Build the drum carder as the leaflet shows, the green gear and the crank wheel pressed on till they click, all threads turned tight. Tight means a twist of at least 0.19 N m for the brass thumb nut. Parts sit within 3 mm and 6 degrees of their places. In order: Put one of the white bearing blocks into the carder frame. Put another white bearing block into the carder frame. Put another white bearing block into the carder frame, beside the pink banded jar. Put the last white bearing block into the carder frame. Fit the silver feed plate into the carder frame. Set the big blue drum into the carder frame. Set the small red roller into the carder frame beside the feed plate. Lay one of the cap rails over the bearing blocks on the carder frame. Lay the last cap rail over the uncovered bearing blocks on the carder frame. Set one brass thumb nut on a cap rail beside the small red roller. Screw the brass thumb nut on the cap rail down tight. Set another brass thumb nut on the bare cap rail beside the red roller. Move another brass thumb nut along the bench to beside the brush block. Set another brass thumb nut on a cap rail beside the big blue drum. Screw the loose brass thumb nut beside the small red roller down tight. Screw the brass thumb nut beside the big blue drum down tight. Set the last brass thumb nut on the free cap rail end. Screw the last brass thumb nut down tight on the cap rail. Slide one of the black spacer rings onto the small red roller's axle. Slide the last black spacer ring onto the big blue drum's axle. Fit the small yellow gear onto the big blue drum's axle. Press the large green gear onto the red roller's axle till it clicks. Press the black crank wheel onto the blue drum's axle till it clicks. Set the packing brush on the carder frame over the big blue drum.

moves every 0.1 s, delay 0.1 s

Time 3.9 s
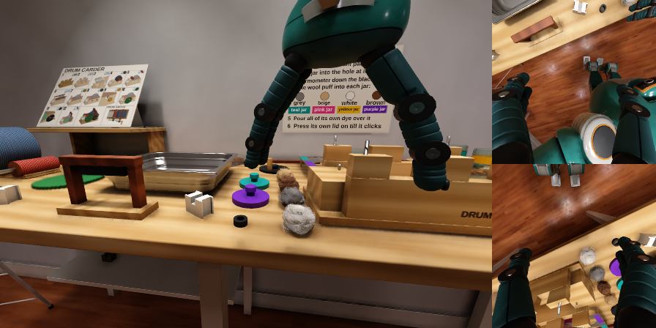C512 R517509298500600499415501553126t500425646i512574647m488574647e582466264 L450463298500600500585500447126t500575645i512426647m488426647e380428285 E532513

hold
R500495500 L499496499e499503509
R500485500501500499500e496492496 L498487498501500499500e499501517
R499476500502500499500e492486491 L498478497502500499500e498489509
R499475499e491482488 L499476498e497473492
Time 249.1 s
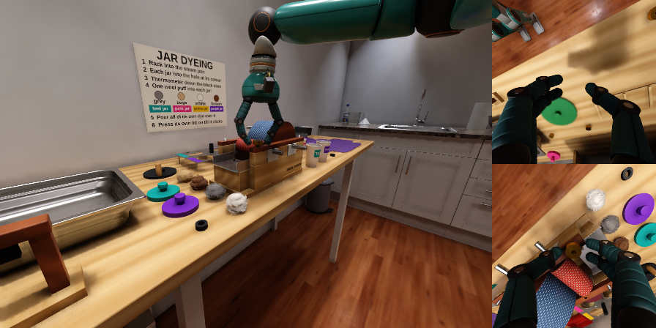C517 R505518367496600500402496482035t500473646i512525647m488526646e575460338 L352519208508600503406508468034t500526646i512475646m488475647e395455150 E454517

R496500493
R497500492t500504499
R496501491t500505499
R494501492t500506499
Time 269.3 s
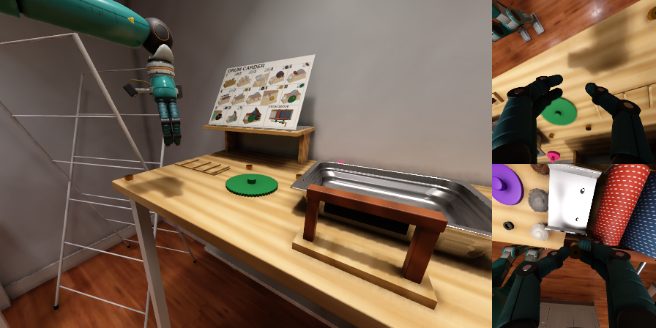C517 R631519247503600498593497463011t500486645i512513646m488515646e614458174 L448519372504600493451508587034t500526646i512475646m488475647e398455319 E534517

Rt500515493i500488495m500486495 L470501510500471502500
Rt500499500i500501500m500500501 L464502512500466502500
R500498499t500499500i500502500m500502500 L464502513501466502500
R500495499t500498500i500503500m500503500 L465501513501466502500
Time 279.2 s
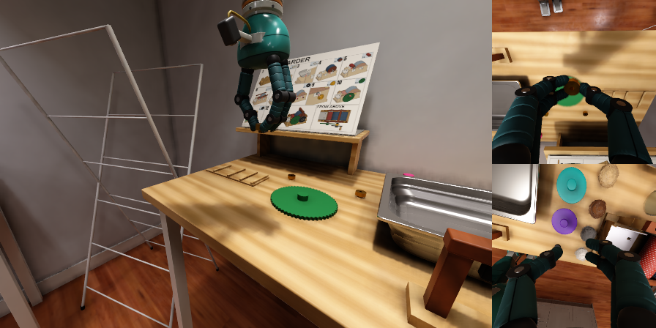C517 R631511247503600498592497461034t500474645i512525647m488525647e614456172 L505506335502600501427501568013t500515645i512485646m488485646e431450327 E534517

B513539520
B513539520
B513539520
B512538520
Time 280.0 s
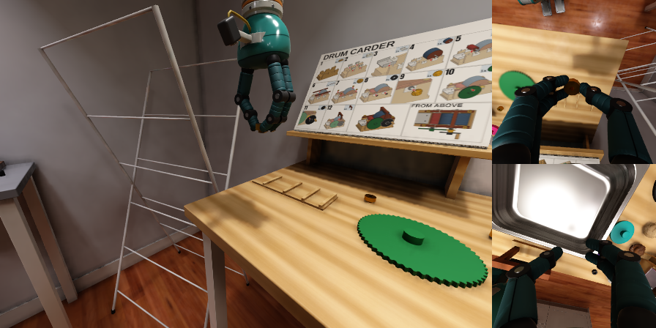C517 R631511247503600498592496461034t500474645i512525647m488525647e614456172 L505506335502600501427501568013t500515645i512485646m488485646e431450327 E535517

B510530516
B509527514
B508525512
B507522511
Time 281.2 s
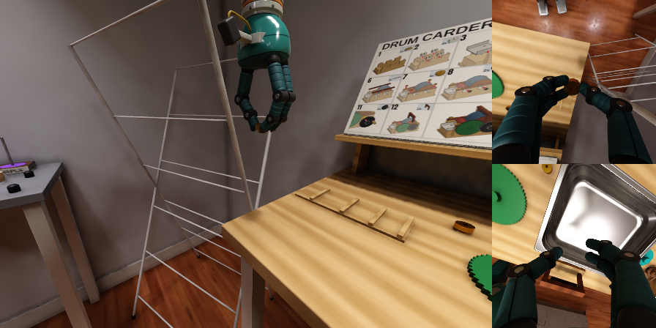C517 R631511247503600498592497461034t500474645i512525647m488525647e613456175 L505506335502600501427501568013t500515645i512485646m488485646e429450328 E534517

hold
hold
hold
hold
E493500
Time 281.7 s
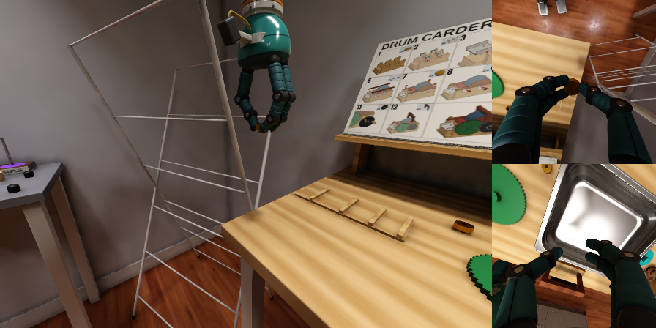C517 R631511247503600498592497461034t500474645i512525647m488525647e613456174 L505506335502600501427501568013t500515645i512485646m488485646e429450328 E534517

E472500
E439500
E406500
E382500
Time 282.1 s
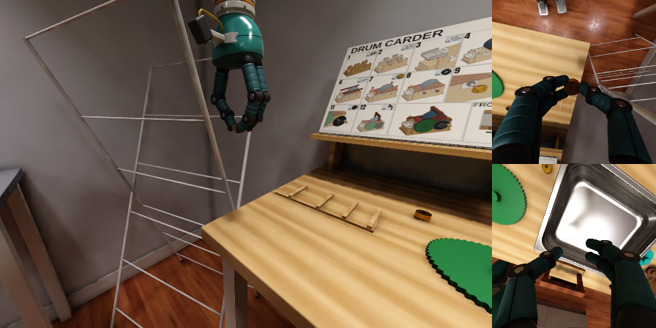C517 R625511274503600499598497481034t500474645i512525647m488525647e623456199 L484506335502600501415501552013t500515645i512485646m488485646e411450312 E523517

E374500
E383500
E407500
E442500
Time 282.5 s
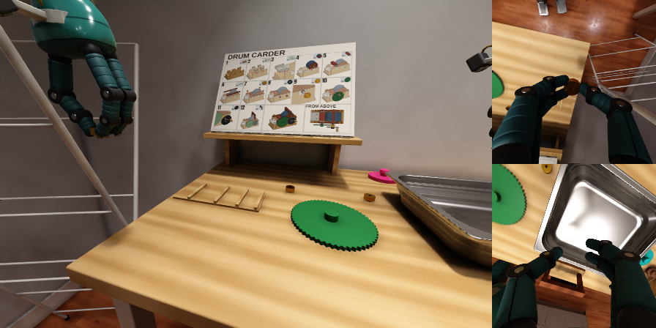C517 R589511330503600501595497531034t500474645i512525647m488525647e623456264 L436506315501600502400501504013t500515645i512485646m488485646e384450261 E494517

hold
hold
hold
hold
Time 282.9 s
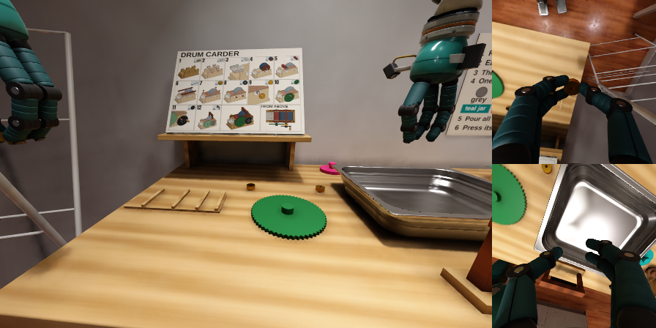C517 R579511339503600501592497540034t500474645i512525647m488525647e620456276 L428506309501600502400501494013t500515645i512485646m488485646e381450249 E488517

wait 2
R486502505501485500500
R471504510502470500500
R464504512502464499500
R465503513502464498500
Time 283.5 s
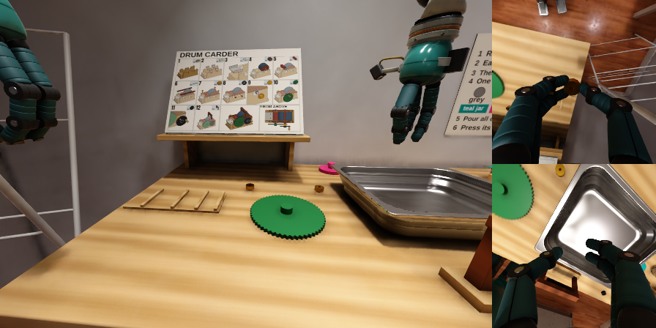C517 R571513342503600503577496564034t500474645i512525647m488525647e615458282 L428506309501600502400501494013t500515645i512485646m488485646e381450249 E488517

R465504512502464498500
R466505512502464499500
R466504512502464498500e479503516
R466504512503464498500e478502516
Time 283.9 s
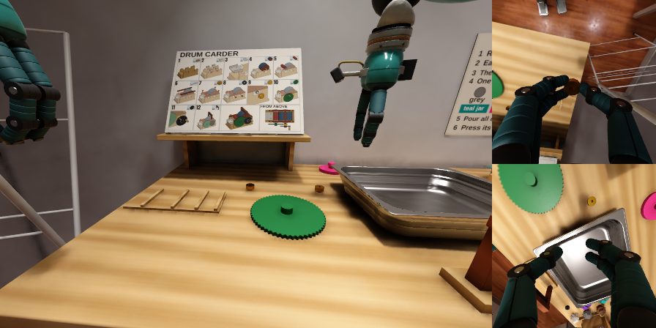C517 R557514347502600507533493594034t500474645i512525647m488525647e606461290 L428506309500600502400501494013t500515645i512485646m488485646e381450249 E488517

R466504512503464497500e477503515
R466505512503464497500
R466503512503464497500
R466505511503464496500
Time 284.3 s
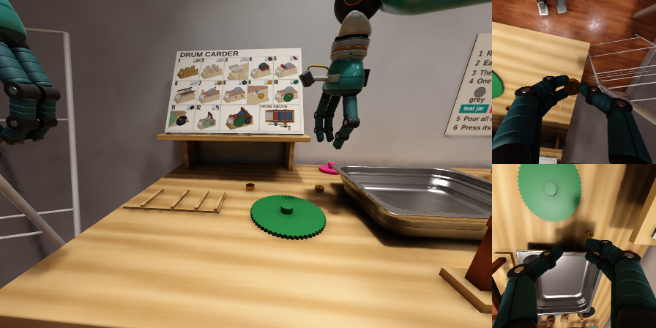C517 R540516354501599512473489596034t500474645i512525647m488525647e595463297 L428506309501600502400501494013t500515645i512485646m488485646e381450249 E488517

R466505512503465496500
R465504512503465495500
R465504512503464495500
R466506513504464495500e470501509
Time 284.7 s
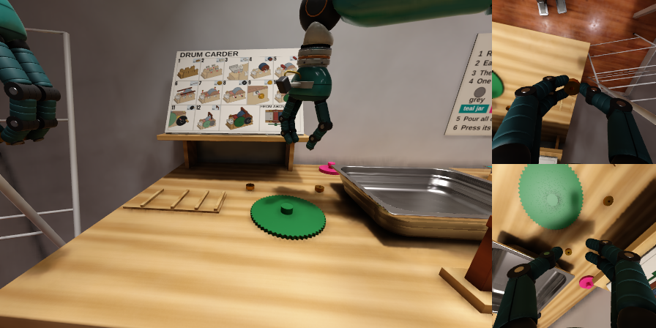C517 R527518358500599515433489573034t500474645i512525647m488525647e583465302 L428506309500600502400501494013t500515645i512485646m488485646e381450249 E488517

R467509514504467495500e470502508
R468512515503469495500e468505507
R470517516503472495500
R472520518503475496500
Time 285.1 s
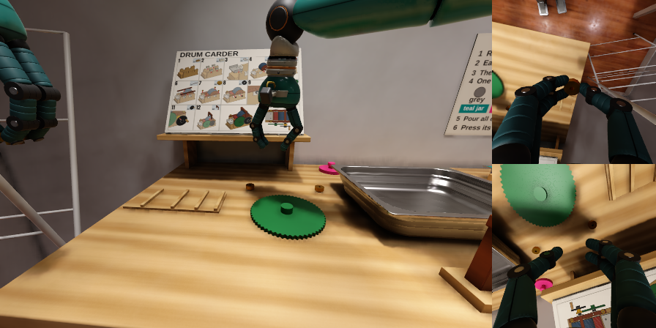C517 R513522365499598519406493533034t500474645i512525647m488525647e569467305 L428506309501600502400501494013t500515645i512485646m488485646e381450249 E488517

R475529521502482497500
R479536522502490498500
R486532515
R494520507
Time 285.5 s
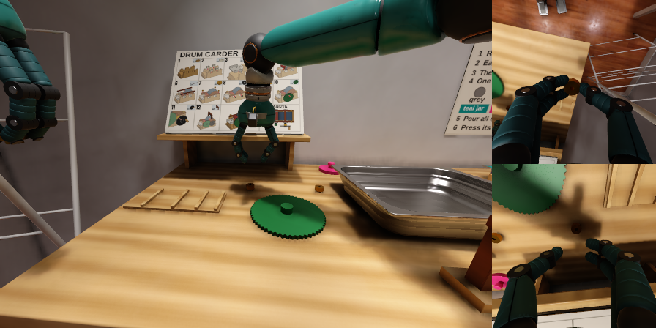C517 R503535373499598521401497510034t500474645i512525647m488525647e553474306 L428506309501600502400501494013t500515645i512485646m488485646e381450249 E488517

R499509503
R500505501
R500502500
hold
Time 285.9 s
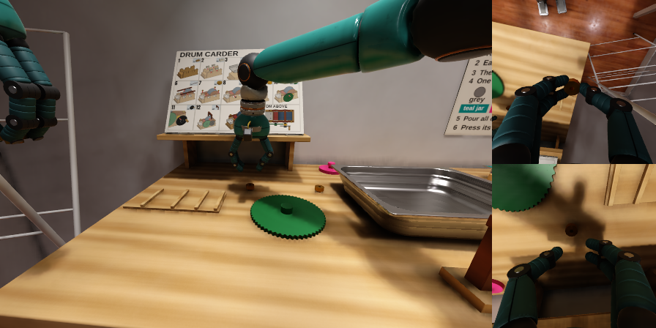C517 R502539374499598521401496510034t500474645i512525647m488525647e552476306 L428506309501600502400501494013t500515645i512485646m488485646e381450249 E488517

hold
hold
hold
R501509497
R502518494
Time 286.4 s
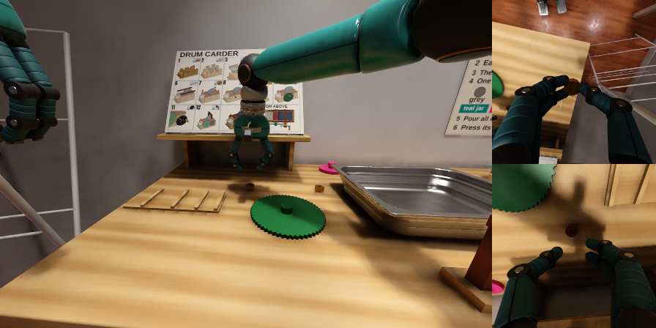C517 R502542373499598521401496510034t500474645i512525647m488525647e553477306 L428506309501600502400501494013t500515645i512485646m488485646e381450249 E488517

R503522495
R502519498
R500519499
R499518499
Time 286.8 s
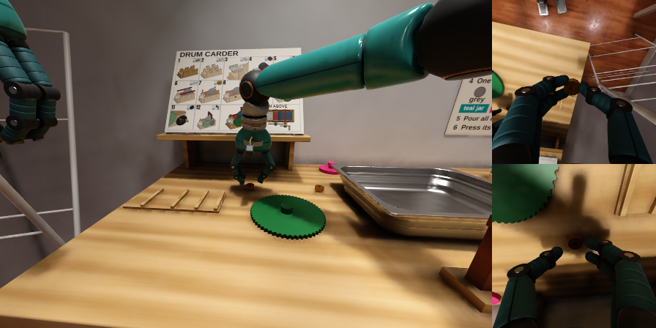C517 R503550372499598521401496510034t500474645i512525647m488525647e554481305 L428506309501600502400501494013t500515645i512485646m488485646e381450249 E488517

R500511500
hold
hold
hold
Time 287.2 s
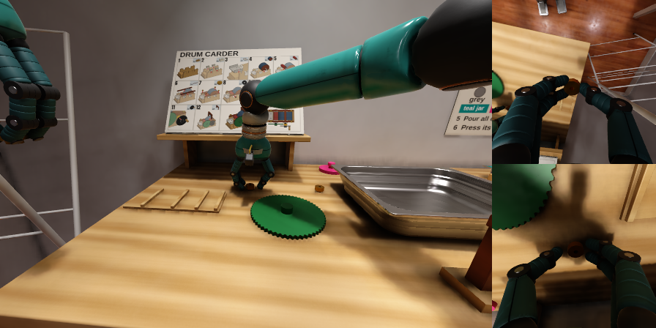C517 R503552372499598521401496510034t500474645i512525647m488525647e554483305 L428506309501600502400501494013t500515645i512485646m488485646e381450249 E488517

Rt500504500i500495500m500495500
Rt500505500m500494500
Ri500495500
Rt500505500i500495500m500494500
Rt500505500i500495500m500494500
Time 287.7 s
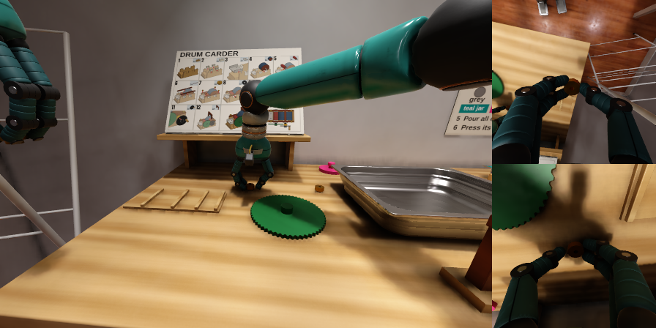C517 R503552372499598521401496510024t500479645i512521647m488519647e554483305 L428506309501600502400501494013t500515645i512485646m488485646e381450249 E488517

Rt500505500i500495500m500494500
Rt500505500i500494500m500494500
Rt500501500i500499500m500498499
R500501500t500508497i500494498m500493497
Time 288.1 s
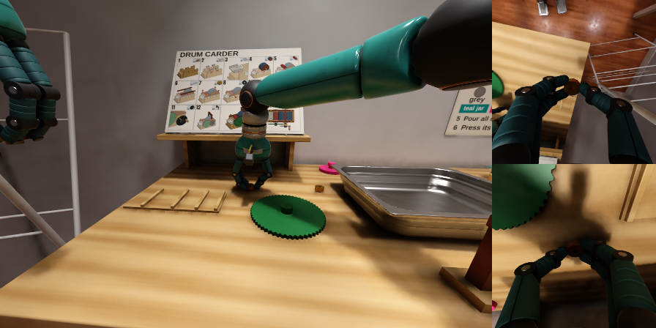C517 R503552372498598521401496510017t500482646i512517647m488515648e554483305 L428506309501600502400501494013t500515645i512485646m488485646e381450249 E488517

Rt500516493i500488495m500487494
Rt500521490i500483493m500483493
hold
Rt500515494i500488496m500489496
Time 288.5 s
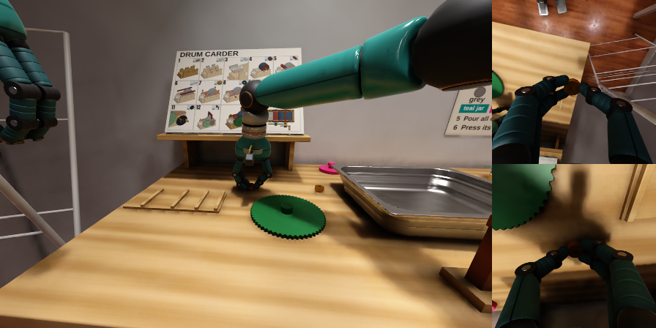C517 R503552372499598521401496510013t500485645i512516646m488513646e554483305 L428506309501600502400501494013t500515645i512485646m488485646e381450249 E488517

Rt500514494
hold
R500498500
R500485500e502488501
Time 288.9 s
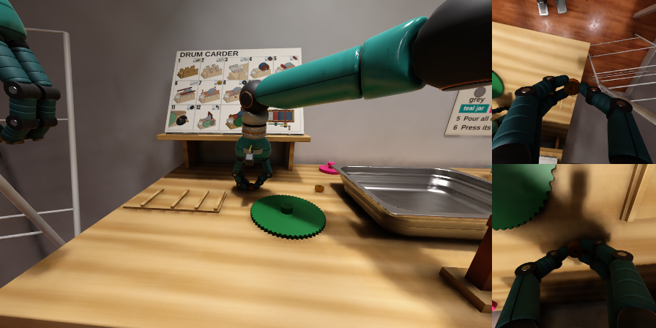C517 R503552372499598521401496510014t500484645i512516646m488514646e554483305 L428506309501600502400501494013t500515645i512485646m488485646e381450249 E488517

R500469499
R502456497t500515494m500488496
R505454493t500514494m500489496
R511455490
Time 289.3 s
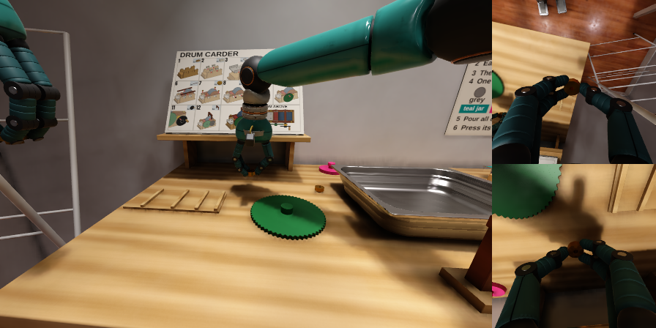C517 R504536371499598522401496510014t500484645i512516647m488514647e558474306 L428506309501600502400501494013t500515645i512485646m488485646e381450249 E488517

R517461486
R524470481t500515494i500487495m500488495
R530476477e542483494
R536485474499500500500
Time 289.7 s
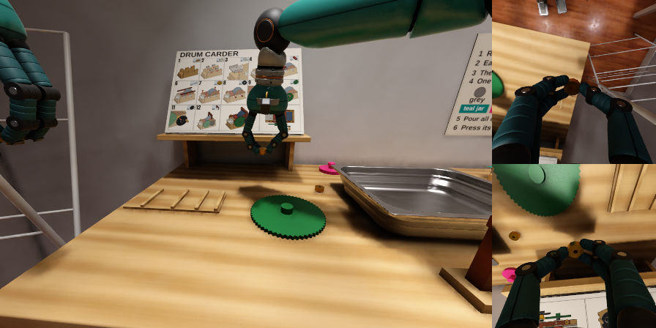C517 R515521362498598522401496510013t500484645i512516646m488513646e574466304 L428506309501600502400501494013t500515645i512485646m488485646e381450249 E488517

R540491472t500517493i500485495m500487495
R543498471t500519491i500484494m500485494
R544499471t500520490i500483493
R545500470
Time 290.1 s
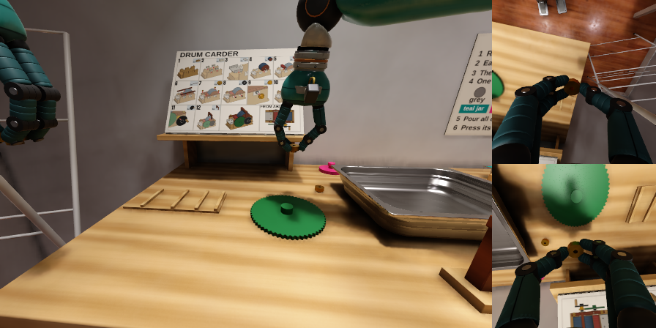C517 R531519351498598522401496510013t500485645i512516646m488513646e595463297 L428506309501600502400501494013t500515645i512485646m488485646e381450249 E488517

R545501470
R545500471
R545500471t500517493i500485494m500486495e541488465
R545500471t500513495i500488495m500489496
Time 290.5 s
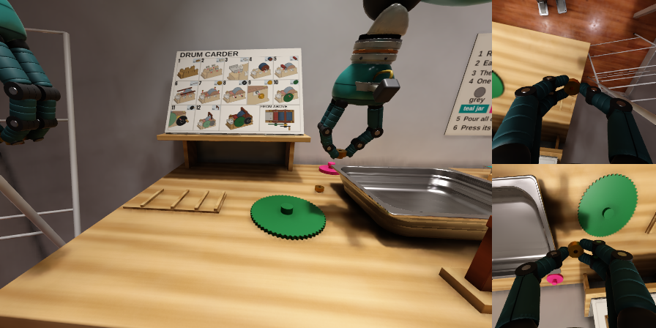C517 R551519338498598522401496510013t500485645i512516647m488513646e614460283 L428506309501600502400501494013t500515645i512485646m488485646e381450249 E488517

R545501470 Lt500483493i500517493
R545500470
R546500470t500514494
R545500471
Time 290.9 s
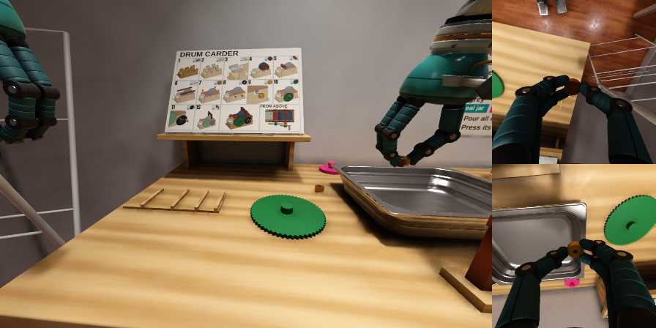C517 R573519323498598521401496510013t500484645i512516646m488513647e628454264 L428506309501600502400501494013t500516645i512485646m488486646e381450249 E488517

R545500471
R545501471 Lt500481492i500515493
R545500470
R545500471
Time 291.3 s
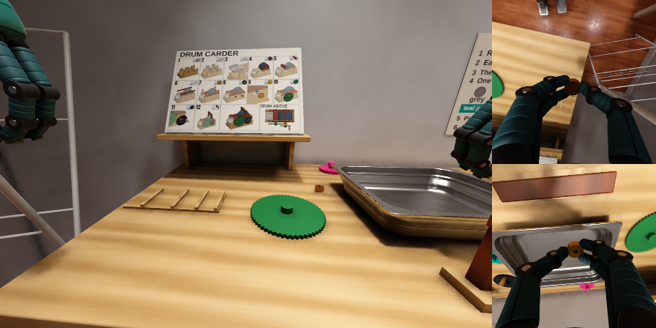C517 R590519312498598521401496510013t500484645i512516646m488513647e634445240 L428506309501600502400501494013t500516645i512486645m488486646e381450249 E488517

R546500471500500499500
R546500471e497486450
R544501471
R542504473
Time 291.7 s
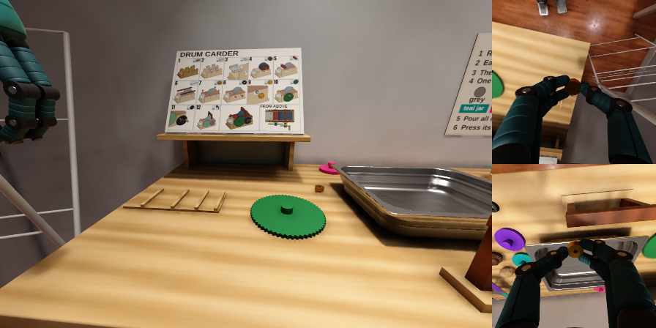C517 R609519299499598521401496510013t500484645i512516646m488513647e633439219 L428506309501600502400501494013t500516645i512486645m488486646e381450249 E488517

R539509475
R532516480
R525524484
R518532489
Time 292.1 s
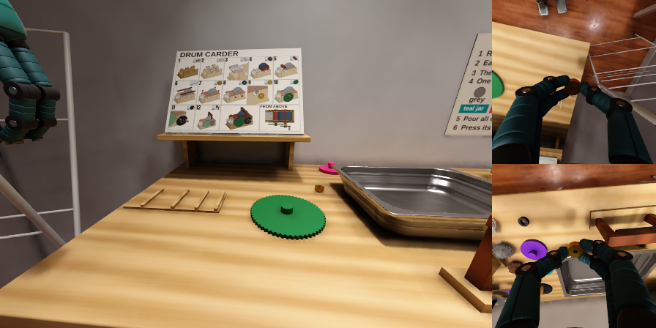C517 R623526289498598521401496510013t500484645i512516646m488513647e630437210 L428506309501600502400501494013t500516645i512486645m488486646e381450249 E488517

R512537493t500515493
R506540497t500517492i500486494m500487495
R502539499t500519491i500484494m500486494
R500534500t500520490i500483493m500485493
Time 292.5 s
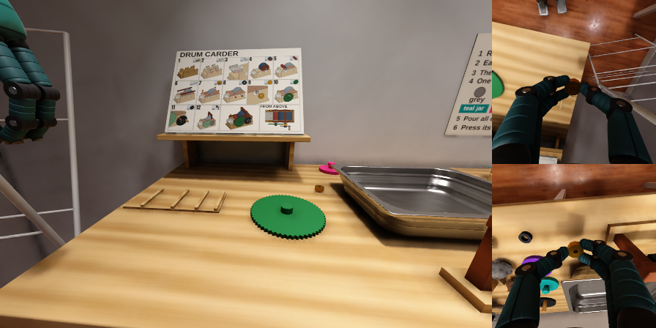C517 R627543287498598521401496510013t500485645i512516646m488513647e632438217 L428506309501600502400501494013t500516645i512486645m488486646e381450249 E488517

R500527500t500520491m500485494
R500519500
R500512500t500514494i500488495m500489496
R500506500m500490496
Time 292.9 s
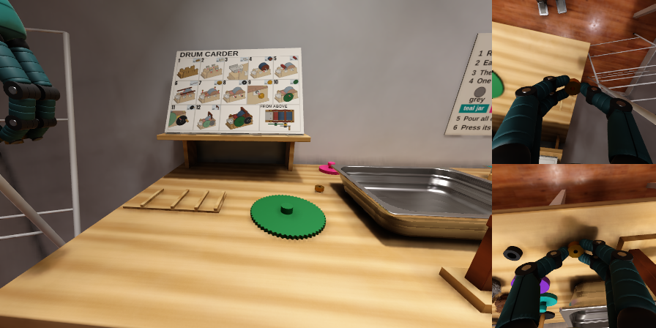C517 R627552287499598521401496510013t500484645i512516646m488513646e634441223 L428506309501600502400501494013t500516645i512486645m488486646e381450249 E488517

Rt500515494i500488496m500489496
Rt500517492i500487495m500487495
Rt500519491i500485495m500486494
Rt500515493i500488496m500489495
Rt500505498i500496499m500496499
